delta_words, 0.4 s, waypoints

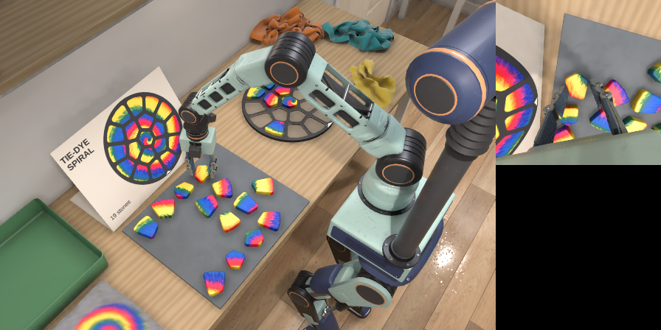R -140 1185 865, 0 100 0, 99 0 -17, 51. Base. Camera 1224, 0 80 60, 100 0 0

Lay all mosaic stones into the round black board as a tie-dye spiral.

R up 6 close 5 B500500500
